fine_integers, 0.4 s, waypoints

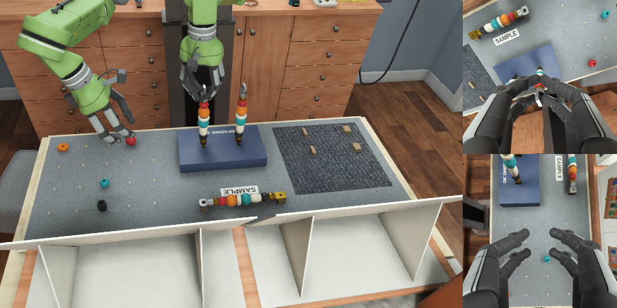R 585 -244 180, 0 43 -91, 100 0 0, 30, tips 18 -23 147, 18 23 147, -18 23 146, -18 -23 147. L 534 -55 235, 0 0 -100, -37 -93 0, 0, tips 18 6 146, 18 -7 146, -18 -11 146, -18 10 146. Base. Camera 1249 -132 757, -69 16 -71, 16 99 6
58527,-24428,18029,-19789,-19808,-4457,3003,1844,-2306,14665,1842,2297,14702,-1842,2320,14650,-1842,-2326,14676,53382,-5504,23472,-30832,5994,57,0,1835,629,14618,1842,-679,14596,-1842,-1074,14572,-1842,979,14581,0,0,0

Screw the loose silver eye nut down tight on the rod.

58533,-24508,18018,-19787,-19807,-4465,2975,1844,-2270,14695,1842,2305,14697,-1842,2311,14655,-1842,-2400,14668,52358,-6582,23413,-25585,18316,108,0,1835,403,14531,1842,-314,14446,-1842,-790,14525,-1842,645,14454,1,5,-1
